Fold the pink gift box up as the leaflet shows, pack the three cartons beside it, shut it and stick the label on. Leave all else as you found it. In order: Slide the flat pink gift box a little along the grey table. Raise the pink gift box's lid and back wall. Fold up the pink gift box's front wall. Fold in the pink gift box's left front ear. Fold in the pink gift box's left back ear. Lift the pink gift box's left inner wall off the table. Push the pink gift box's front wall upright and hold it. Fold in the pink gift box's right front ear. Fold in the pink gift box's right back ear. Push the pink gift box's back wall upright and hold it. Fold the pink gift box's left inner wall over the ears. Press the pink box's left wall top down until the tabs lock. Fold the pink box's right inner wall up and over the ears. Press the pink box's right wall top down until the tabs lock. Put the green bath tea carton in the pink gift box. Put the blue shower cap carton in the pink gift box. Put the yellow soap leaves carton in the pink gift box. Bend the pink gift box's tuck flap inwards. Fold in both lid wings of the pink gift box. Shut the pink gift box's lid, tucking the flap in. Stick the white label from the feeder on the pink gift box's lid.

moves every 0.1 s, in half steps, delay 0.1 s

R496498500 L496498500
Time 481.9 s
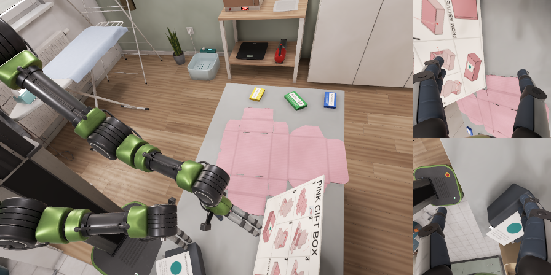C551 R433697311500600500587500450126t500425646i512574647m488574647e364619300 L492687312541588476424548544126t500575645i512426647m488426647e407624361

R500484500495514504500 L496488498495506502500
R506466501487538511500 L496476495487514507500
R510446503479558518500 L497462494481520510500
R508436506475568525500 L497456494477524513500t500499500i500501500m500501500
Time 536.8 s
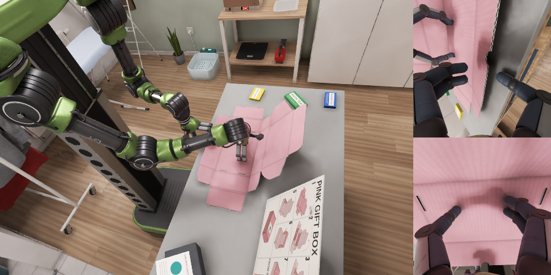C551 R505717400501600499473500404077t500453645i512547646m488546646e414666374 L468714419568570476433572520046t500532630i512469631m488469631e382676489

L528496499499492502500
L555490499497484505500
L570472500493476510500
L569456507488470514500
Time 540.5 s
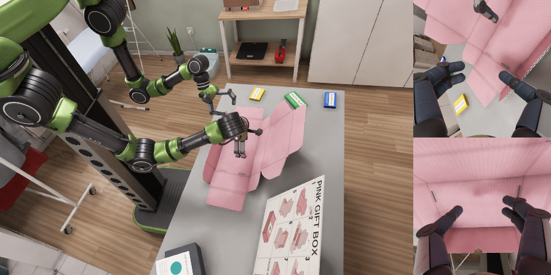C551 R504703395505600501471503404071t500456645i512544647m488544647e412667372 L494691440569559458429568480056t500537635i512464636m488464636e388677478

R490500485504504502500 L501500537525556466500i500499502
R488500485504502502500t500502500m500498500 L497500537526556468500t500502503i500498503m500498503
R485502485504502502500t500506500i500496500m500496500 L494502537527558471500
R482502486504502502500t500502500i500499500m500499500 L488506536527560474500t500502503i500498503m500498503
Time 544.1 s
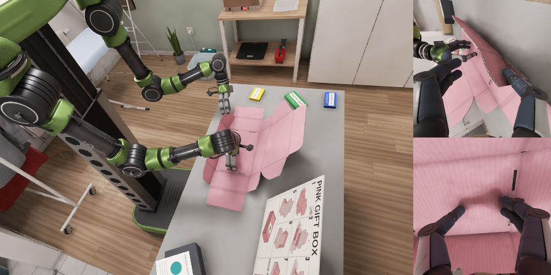C551 R494717389501600499470500405063t500460645i512540646m488541646e403671371 L492703443499547412512588546073t500546646i512456646m488456646e406677478

R496526498 L506478415496530503500
L480484417495528506500
Rm500497501 L457498428491526513500
L442510438489520517500
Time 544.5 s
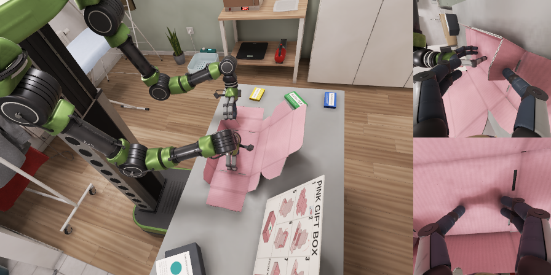C551 R494717389500600500470500405063t500460645i512540646m488541646e403671371 L494699430484546413520588543073t500546646i512456646m488456646e415675476

Rt500497501 L444520457490514519500
L455520474491508518500
Ri500498501 L473516491493502512500t500499499
Rt500497502m500497502 L495506502495500504500
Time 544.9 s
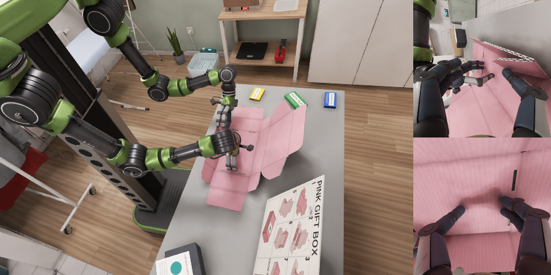C551 R494717389500600500470500405063t500460645i512540646m488540646e403671371 L485701421471539413515592536073t500546646i512456646m488456646e414675475

L527486521500498487500
L558470544505496473500
Rt500497501i500499501m500497501 L568470572513490471500
Ri500499501m500497501 L567484592520488479500t500501501
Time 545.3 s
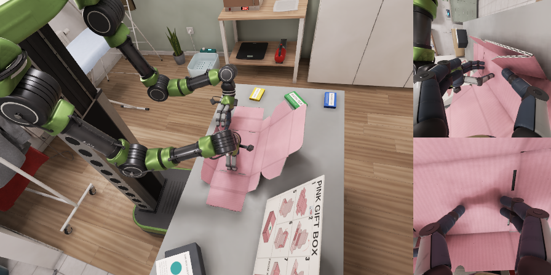C551 R494717389500600500470500405063t500460646i512540647m488540647e403671370 L487699424474540412519592536072t500545645i512456646m488456646e414675475

Rt500497500 L567502596521490482500
L576514587518496478500
L587524562512506468500
L594528536507512461500
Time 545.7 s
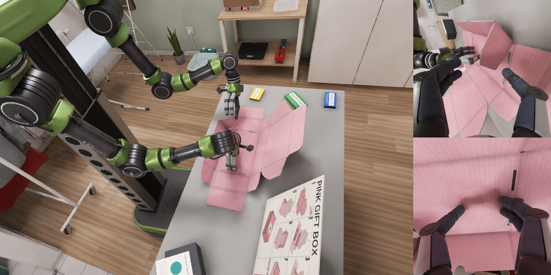C551 R494717389500600500470500405063t500460646i512539647m488540647e403671370 L499698439484552416528584546073t500546646i512456646m488456646e419674478

L593528513506518458500
Rt500496500 L583526501505518460500
L555518495504512471500
L527510496
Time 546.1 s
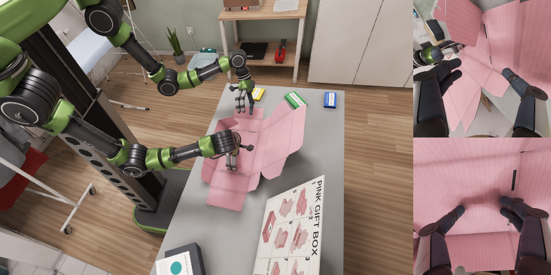C551 R494717389500600500470500405063t500460646i512540647m488540647e403671370 L514703444489558419550573546073t500546646i512456646m488456646e426672479

hold
hold
hold
hold
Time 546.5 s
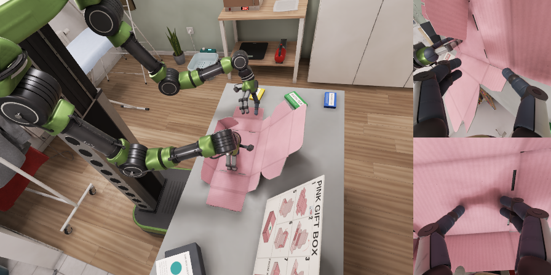C551 R494717389500600499470499405063t500459645i512539647m488540647e403671371 L517704444492559420556569545073t500546646i512456646m488456646e427671478

Rt500496501
Ri500500501 L504502497
hold
Rm500496501
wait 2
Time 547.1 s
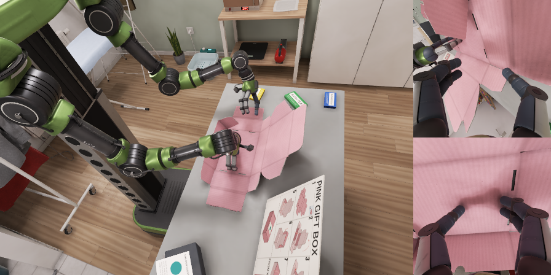C551 R494717389500600500470499405063t500459645i512539647m488540647e403671371 L518704444492559420556569545073t500546646i512456646m488456646e427671478

L523508494501506489500
L546514490503512477500
Rm500496500 L561520482503518468500
L563522479502520465500
L561524471502520465500
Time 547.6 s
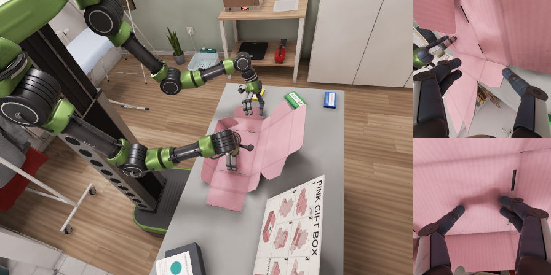C551 R494717389500600500470499405063t500459645i512539647m488540647e403671371 L524706442493561421566562542073t500546646i512456646m488456646e430670478

L552522466501520469500
L521516459494520486500
L489506460486520504500
L457488475485514524500
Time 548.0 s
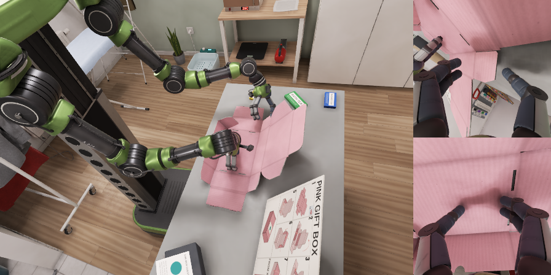C551 R494717389500600500470500405063t500459645i512539647m488540646e403671370 L532710437494562422580550533073t500546646i512456646m488456646e435668477

L438470493489508535500
L432454496491498543500
Ri500501501 L433448485494492546500
L444450464494486546500
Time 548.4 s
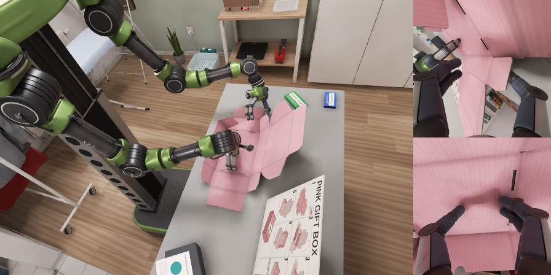C551 R494717389500600500470500405063t500459645i512539647m488540646e403671370 L523706434480553418572565524073t500546646i512456646m488456646e435668477

Rt500495501 L456458441494484542500
L473474423494482533500t500498499
L490488411494482524500
L506510411495480513500t500497500
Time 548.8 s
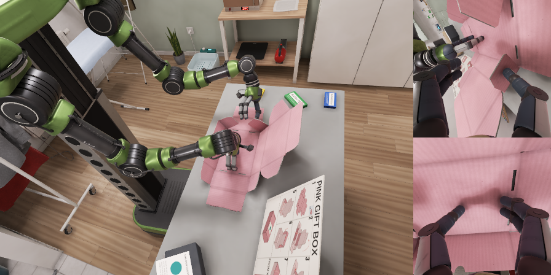C551 R494717389500600500470500405063t500459646i512540646m488540646e403671370 L515698426476545414552581528074t500547646i512456646m488456646e434668475

L519524417496482507500
Rm500496501 L520532436497484501500
L519530456496488498500
L512520477
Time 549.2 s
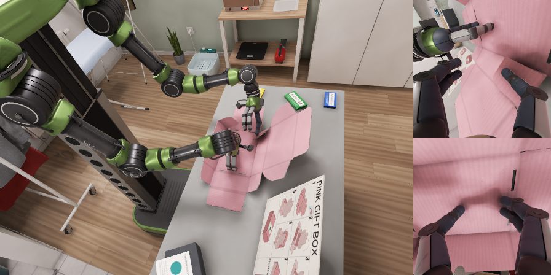C551 R494717389500600500470500405063t500459646i512539646m488540646e403671370 L516700411482542411544585531071t500544645i512456646m488456646e434668471

L505508494500498500500t500501500
L495484522504504505500
Ri500502501 L487466550509508509500t500502500
Rt500495500 L489462573513508505500
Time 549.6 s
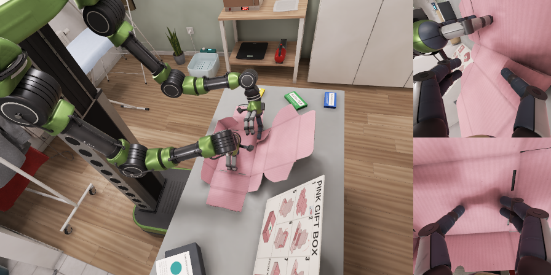C551 R494717389500600500470500405063t500459646i512539646m488540646e403671370 L517702409485541410543585532071t500544645i512456646m488456646e434668470

L498470585518506500500t500502500
L512484590520504492500
Rm500497501 L520496587519502490500
L518502561514500491500
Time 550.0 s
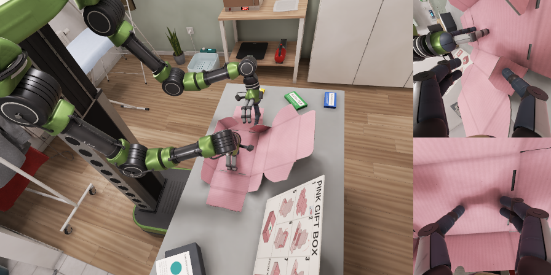C551 R494717389500600500470500405063t500459645i512539646m488540646e403671370 L516697423481549415543582538073t500545645i512456646m488456646e435668473

L510502532507500495500
Ri500503501
hold
hold
